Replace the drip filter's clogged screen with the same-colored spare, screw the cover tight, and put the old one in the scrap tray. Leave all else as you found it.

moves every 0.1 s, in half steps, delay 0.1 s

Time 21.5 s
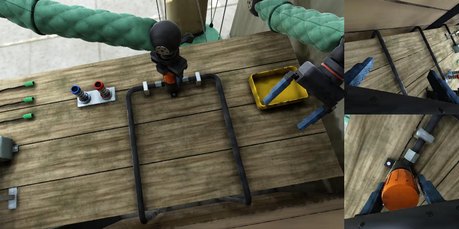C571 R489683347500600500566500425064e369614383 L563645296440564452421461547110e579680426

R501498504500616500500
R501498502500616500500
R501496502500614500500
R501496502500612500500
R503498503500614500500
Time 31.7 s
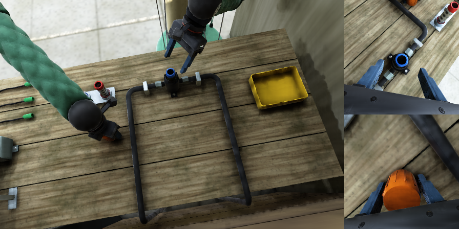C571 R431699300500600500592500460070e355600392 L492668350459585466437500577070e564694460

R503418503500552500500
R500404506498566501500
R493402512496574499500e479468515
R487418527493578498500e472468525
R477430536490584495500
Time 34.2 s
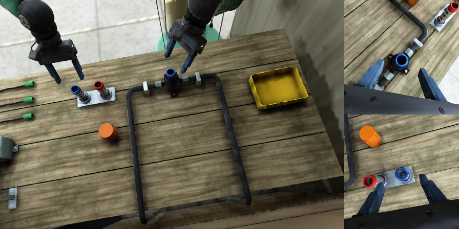C571 R403671341507589454401500485070e324562447 L492668351459585466437500577070e564694460

R503516489498500501476 L494516493500500500476
R503528482 L488528489
R504534480 L483534486e495498497
R507538481 L481538487e497498497
R505534482 L484534488
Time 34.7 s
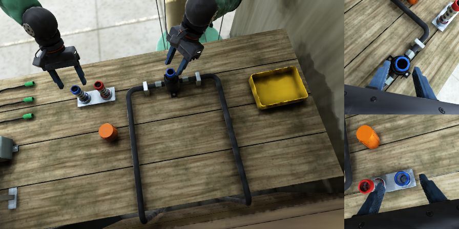C571 R404678337507588454401500485070e325567441 L489674348459585467437500577046e563694461

R505524488 L488524493
R502514493 L493514496
R504506499 L498506499
hold
hold
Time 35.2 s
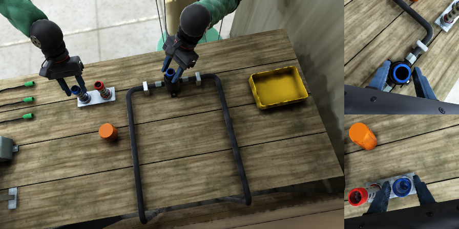C571 R404684334507588454401500485046e326571439 L487680346459585467437500577046e563694461

R501496502498500501474 L503496503500500500474
hold
hold
L501498502
hold
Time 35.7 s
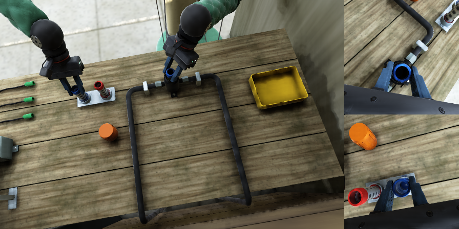C571 R404684334507588453401500485030e326571439 L487680346459585467437500577031e563694461

hold
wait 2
R501484504 L501488502
R501470504 L501474502e500494479
R501444502 L501454502e511490461
R503424503 L503438503e513486452
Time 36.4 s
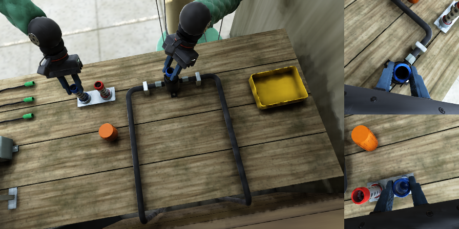C571 R404679334507588453401500485030e325568441 L487676346459585467437500577031e564694458

R503410503 L502428501e512482444
R507410504502498499500 L503426503e502480445
R525412505502496501500 L509426502500498500500e491482450
R547424509502490501500 L521432500500494500500e488484460
R574448511501484502500 L553454496502488499500e503492476
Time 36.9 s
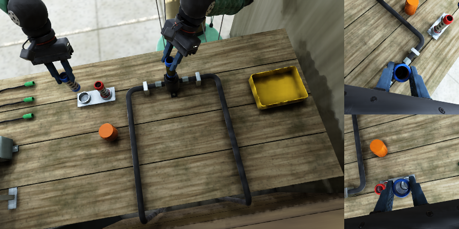C571 R409657335508589454402499482030e324562446 L489658346460585466435500576031e565690447

R596474515502480499500 L584478494503480497500e502500501
R612492516502478499500 L606494491503476497500e500508521
R612498516502478501500 L610502492503474497500e495510526
R610502519501476502500 L613506493503472497500e503510524
R612502518500476500500e527550429 L613506493501472498500e501508523
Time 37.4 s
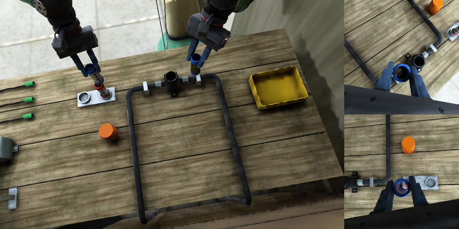C571 R435655338516589458407499463030e328573432 L514656343469587461421499561031e566692452

R610502519499478498500 L611506494501474498500e492506521
R612500518500476500500 L613506493499472498500e489506520
R612502518500476500500 L614506491499472498500e490504516
R610500517499478498500 L612506491499472498500e497502509
R612500518499476498500 L612504491499472498500e495502506
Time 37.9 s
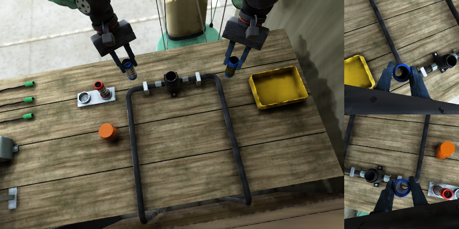C571 R464656342525589462417499445030e337586413 L543658340480587455409499541031e565694459

R610502517499476498500 L613506493498472499500e507502504
R603506517498478499500 L613506493498472499500e499500502
R591512516498482499500 L612506491496474499500
R567522513498486499500 L610508492496474501500
R540528509499492498500 L608516492496474501500e496500499
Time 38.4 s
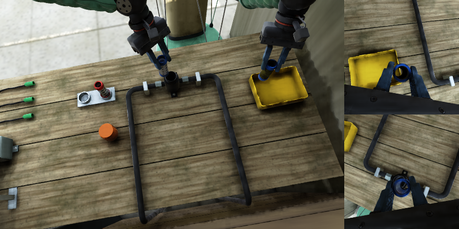C571 R489660345532588466429499430030e350598397 L574661337492586449401499516031e566694461

R518524505 L588530494496478499500e492502509
R506518505 L564544497496484499500e502506520
R501510504 L538544501498490499500e506506521
L515532502e500504515
L502516501e499500504
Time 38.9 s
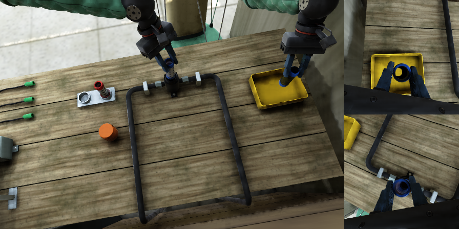C571 R490664346533588466429500430030e352601396 L586670336497585447400500505031e566696466

hold
L501498502
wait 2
R502500501
R502504501
R501508502
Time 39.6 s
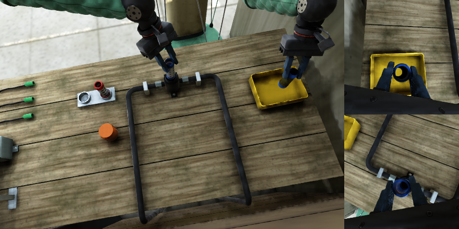C571 R490664345533588467429500430030e352601396 L586671336497585447400500506031e566696466

R501508502
R501508504
R503508503
R501508502
R501508502
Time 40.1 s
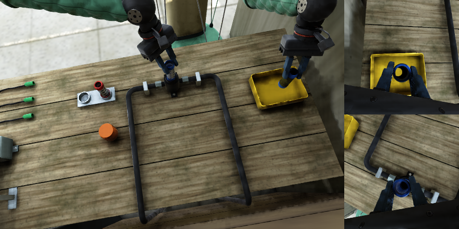C571 R490667346533588467429500430030e352603397 L586671336497585447400500506031e566696466

R501508502
R502510501
R501510502
R501508502
R501508502
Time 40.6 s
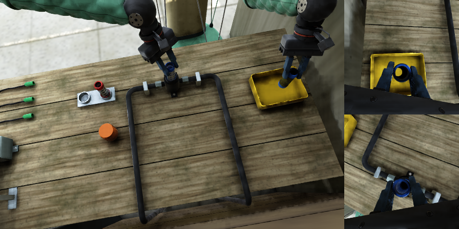C571 R490670346533588467429500430030e352604397 L586671336497585447400500506031e566696466

R502508501
R502510501
R501508502
R501508502
R501508502
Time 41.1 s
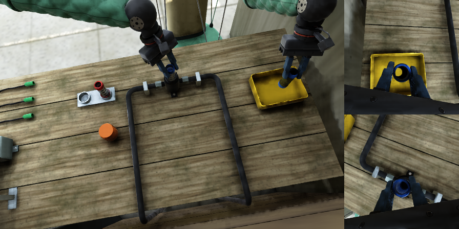C571 R490673346533588467429501430030e353605397 L586671336497585447400500506031e566696466

R502510501
R502510501e505502494
R501510502e503498495
R501508502
R501508502
